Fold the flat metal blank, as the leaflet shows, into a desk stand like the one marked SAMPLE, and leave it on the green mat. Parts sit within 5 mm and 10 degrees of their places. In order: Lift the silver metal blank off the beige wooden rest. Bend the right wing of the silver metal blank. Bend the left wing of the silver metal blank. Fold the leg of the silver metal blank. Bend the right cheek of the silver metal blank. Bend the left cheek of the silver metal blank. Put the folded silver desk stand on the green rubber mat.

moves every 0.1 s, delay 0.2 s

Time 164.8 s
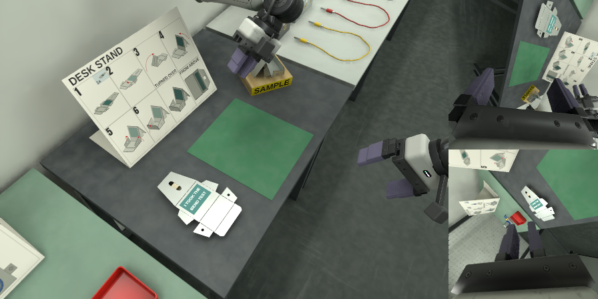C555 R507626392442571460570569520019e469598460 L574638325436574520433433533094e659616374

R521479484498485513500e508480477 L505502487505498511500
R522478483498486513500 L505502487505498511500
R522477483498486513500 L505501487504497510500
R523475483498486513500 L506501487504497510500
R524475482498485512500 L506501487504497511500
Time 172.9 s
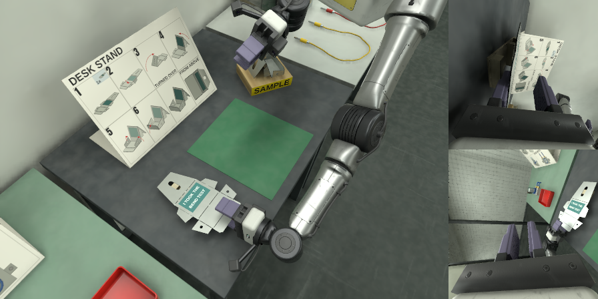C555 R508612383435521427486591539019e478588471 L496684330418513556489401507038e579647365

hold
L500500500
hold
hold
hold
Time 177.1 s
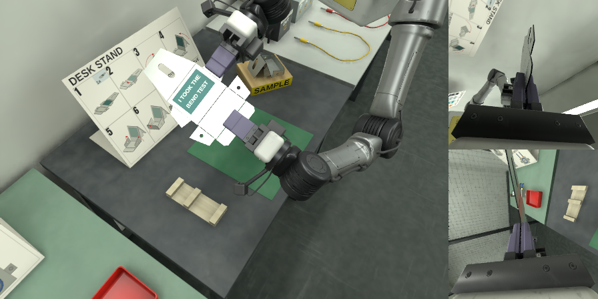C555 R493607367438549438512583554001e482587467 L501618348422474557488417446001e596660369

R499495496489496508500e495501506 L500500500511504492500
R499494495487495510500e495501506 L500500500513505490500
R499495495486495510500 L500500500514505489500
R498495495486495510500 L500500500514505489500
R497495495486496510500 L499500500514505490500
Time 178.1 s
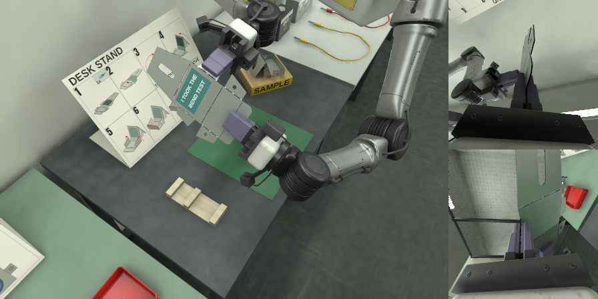C555 R491603363440502420480597517001e479593471 L500618348423474557458453422001e599658366

R497497494488496509500 L500500500512504490500
R497498495489497508518 L500500500510504492500
R499499497493498505500
L500501501502501498500
R500499499
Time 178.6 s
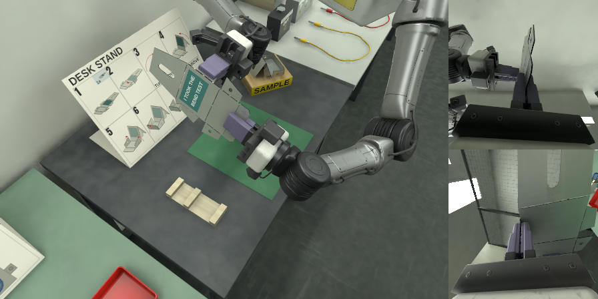C555 R489602361447477418466594496001e479599471 L500618348423473557447478418001e601656363

hold
hold
hold
hold
R506505511499500500500e496499505 L500499500501500500500
R512512522498500501500 L500499500503501499500
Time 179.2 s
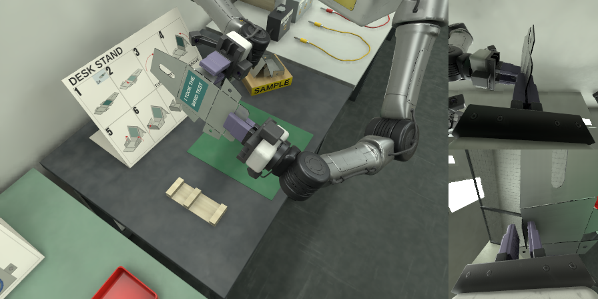C555 R489602360448476418465594495019e479600471 L500618348422474558447478418001e602656363

R510523526495499504500 L500499500507502495500
R504531522491497507500 L500500500510504492500
R499535515488496509500 L500500499513504491500
R496534510487496509500e503526504 L499500500514504490500
R495531507487496510500 L499499500514505490500
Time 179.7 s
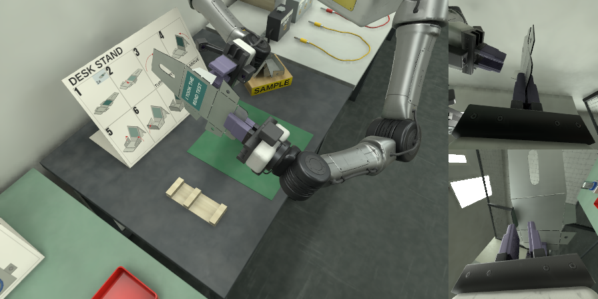C555 R493612370452465419459590485019e476606475 L501618348423474558442491419001e602655362

R496526506487496510500 L500499500514505490500
R495523505487496510500 L500500499514505490500
R496519504487496510500 L500500500514504490500
R495516501487496510500 L500499500514504490500
R496513498487495509500 L500499500514505490500
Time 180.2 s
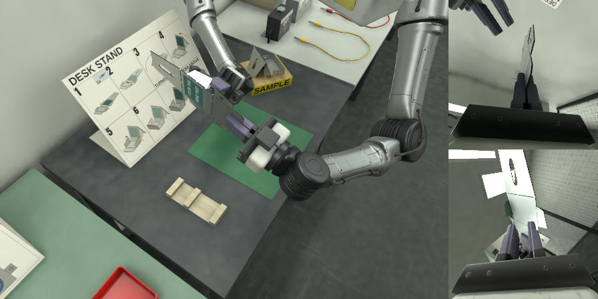C555 R491626373466440427446576463019e479618476 L500618348423474558437522426001e604653360

R495506494487495509500 L500500500514505490500
R494497491488496509500 L500500500513504491500
R494488488491498506500 L500500500509503494500
R495484486495499503500 L500500500505502496500
R496485488
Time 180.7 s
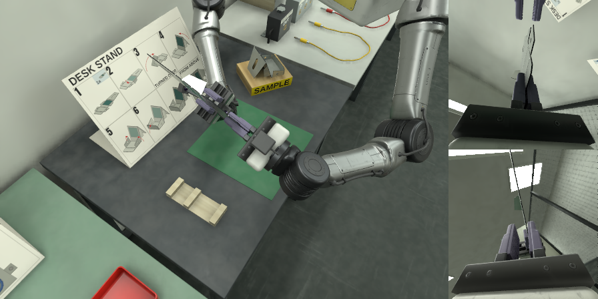C555 R488628370484420442439554442019e489625468 L500618348422474557438551440001e606651358

R497489492500500501500 L500499500501500500500
R499494496
R500498499 L500500500
hold
hold
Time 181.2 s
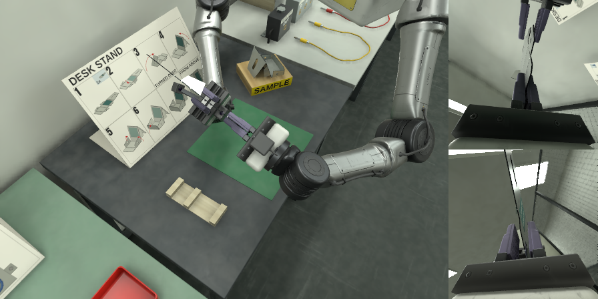C555 R487623367485419443438553441019e490623465 L500618348423474557439553441001e606651358

R500500500500500500481
hold
hold
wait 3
R499500500501500499500
R498501499504501497500 L500500500496499503500
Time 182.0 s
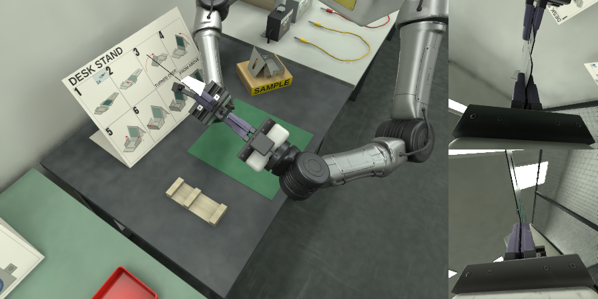C555 R487623367485419443439553441001e490623465 L500618348422474557439553441001e606651358

R497502497507502495500e493494505 L500500500492497506500
R496502496510504492500 L500500500488496509500
R495502495512504491500 L500499500486496510500
R495502495513505490500 L500500500486495511500
R495502495514505490500 L500500500486495511500
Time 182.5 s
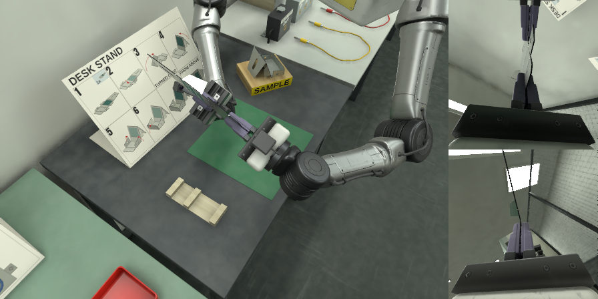C555 R486624365476427436441563450001e487621468 L500618348423474558437540433001e605652359

R495501495514505489500 L500500500486495511500
R495500494513504489500e492490505 L500500500485495511500
R495500494513504490500 L500500500485495511500
R496499494513504490500 L500500500485495510500
R496499494513505490500 L499500500486495510500
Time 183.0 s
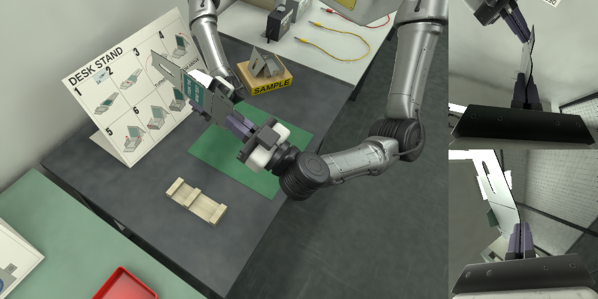C555 R483625363460450423451582471001e482617471 L500618348423473558438510422001e603654362

R496498494513504490500 L500500499486495510500
R497498494512504491500 L500501499487495509500
R498499495509503492518 L499501500489496508500
R499499497505502495500 L500501500493498504500
hold
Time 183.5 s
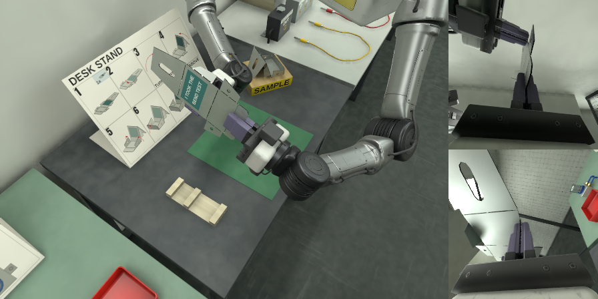C555 R481625360448475418464593495001e481613472 L500618348423473557446481418001e601656364

L500500500499499500500
hold
hold
hold
hold
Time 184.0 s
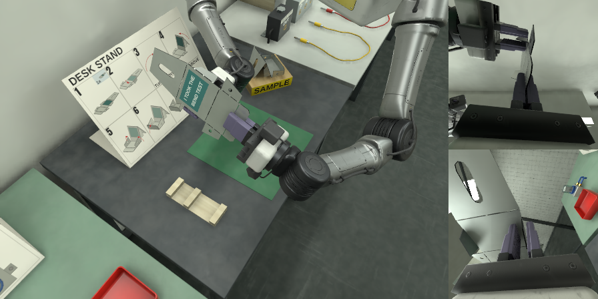C555 R481624359446479418467594497019e481612472 L500618348422474557447477418001e601656364

R507502514500499501500e492498510 L501499499500501499500
R514502528500497504500e485498519 L502499498499502498500
R516498539499494509500e479495528 L506497495499504495500
R513491540498492513500e477489532 L510496493498505491500
R508487536498490515500e478485532 L513494490497506489500
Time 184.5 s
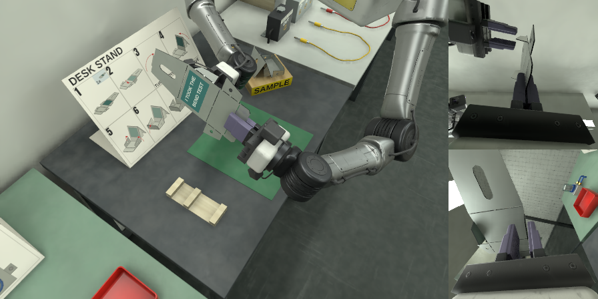C555 R485625366449477417463593496019e478612475 L501618347423476559445477419001e601655363

R503485530498489516500e481482529 L513495490497507489500
R499487526498489517500 L513493491497507489500
R498490522498489518500 L512494492497507489500
R500494518497489518500 L512494491497506489500
R501498515497490517500 L512495492496506490500
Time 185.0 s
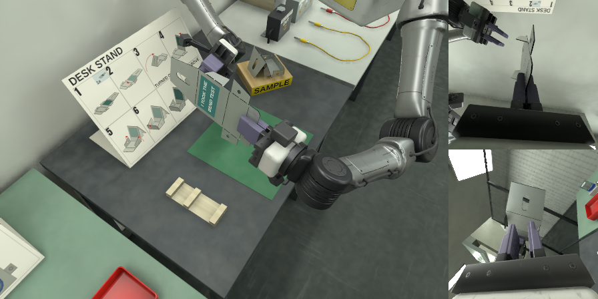C555 R487619383473464411441580485019e468605491 L507615343427494568433485427001e605646355

R503501511497490517500e496490508 L511494492496506490500
R503505507497490517500 L511494493496506490500
R505507502497490517500 L510494493496505490500
R506510499497491517500 L511495493495505490500
R508512495497492518500 L510495494495505490500
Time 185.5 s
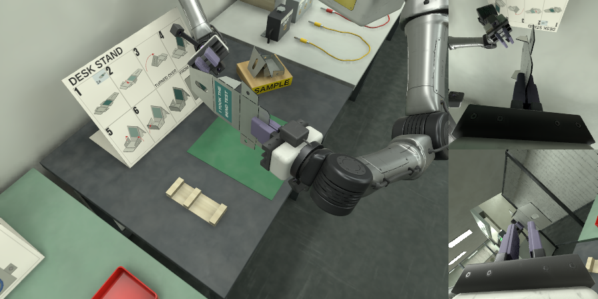C555 R489619389504455411423555468019e464599497 L514612339436514576423494437001e606634347

R508513490496492518500 L510494494495505490500
R509513486496492518500e510498476 L510494494495505491500
R511513482496492518500 L510495494495504491500
R514511476496493518500 L509496495495504492500
R517508471497494517500e515510474 L508496496495504492500
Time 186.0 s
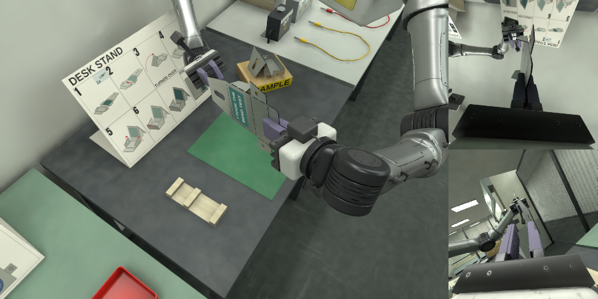C555 R493625385529455416416530455019e467599491 L519610336446529579418502443001e605626344

R518502470498496513500 L506496497496503494500
R516496472499498508500 L504497498498502496500
R512493479499499504500
R507495487 L500500500500500500500
R502497494 L500500501
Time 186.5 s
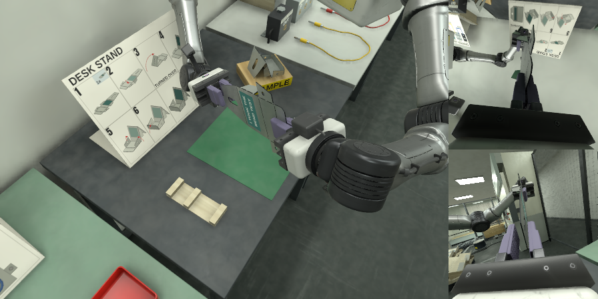C555 R501627371546460421416508447019e475602477 L522608334454540579415508447001e604621342

R501499498
hold
hold
R500500500500500500481
hold
hold
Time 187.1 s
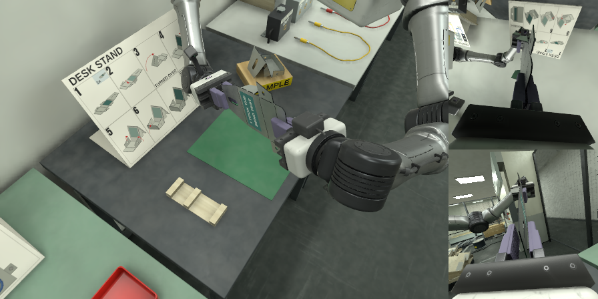C555 R502626368546460421416507447019e477601474 L522608334454540579416507447001e604621342

hold
hold
hold
R499500501 L499500500
R497500503503504499500 L497502502501498500500
R493500506506509497500 L494505504502495501500
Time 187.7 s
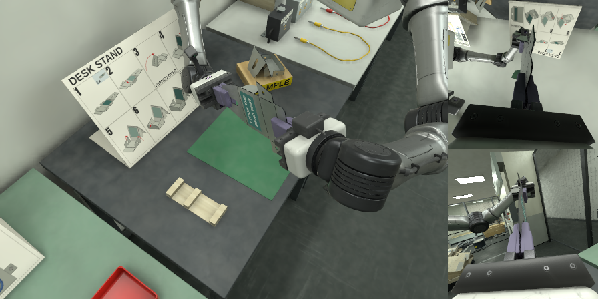C555 R502626368546460421416507447001e477601474 L522608334454540579416507447001e604621342

R490501508509513496500 L492508507503492502500
R488501508510515496500 L491509508504491502500
R488500508511516496500 L490509508504491503500
R488500507511517497500e489496520 L489509508503490503500e512512504
R488500507510517498500e492495515 L489509509503490503500e513511504
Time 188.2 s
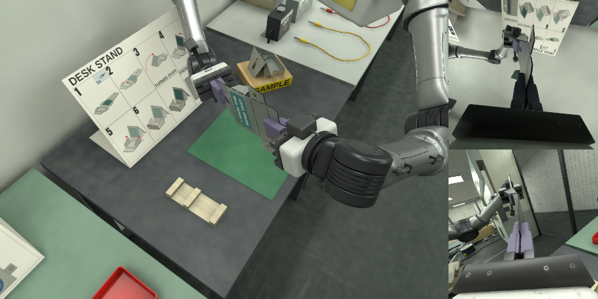C555 R498626372529469410408518464001e472600482 L518611337445535576421508439001e607625343

R489500506510517498500e495492509 L490509509503490503500
R489500505510518499500 L489510509503491503500
R488500504509518499500 L488510510503491503500
R488500503509518500500 L488510510503490503500
R489500502509518501500 L488509511503490503500
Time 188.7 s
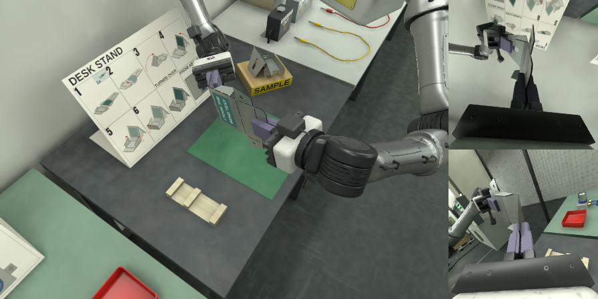C555 R493626375500487401403525496001e467596489 L513616342432527568431508428001e612631346

R489500501508518502500e508476486 L488509510503491503500
R489501500508518502500 L488510511503491503500
R488501499508518503500 L487510512502491504500
R488501499507518503500 L487510512502491504500
R489502499506518504500 L487510512502491504500
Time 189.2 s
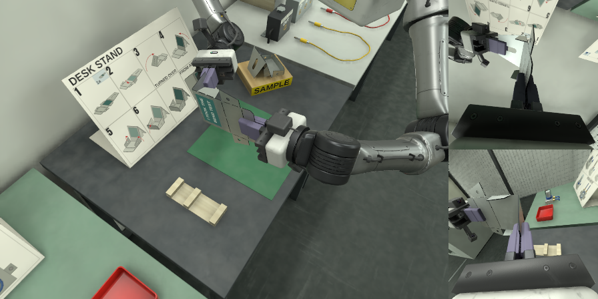C555 R486627377467504406408520533001e471583484 L506621347419518555445508417001e616640350

R489502498506518504500 L487509512503491504500
R488502497506519505500 L487509513503491504500
R488503497505519505500 L486509513502492504500
R488504496504519506500 L486509513502492504500
R488504496504518506500e517505477 L485510513502492504500
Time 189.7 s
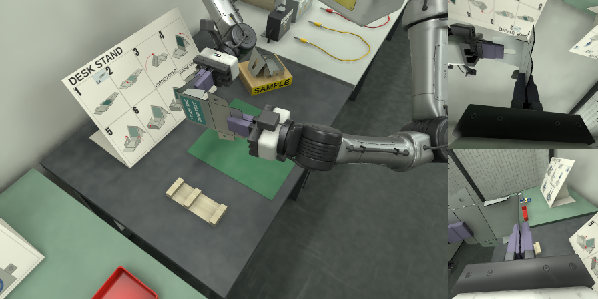C555 R481628377442511420420509559001e475580477 L501626352410510542458508410001e617645353

R488505496503518507500e518507477 L485510514502492504500
R488505496502518507500e519511476 L485510514501492504500
R489505496502517507500 L487509513501493504500
R491503496501513506500 L490506511501495503500
R496502498500504502500 L495503508500501500500
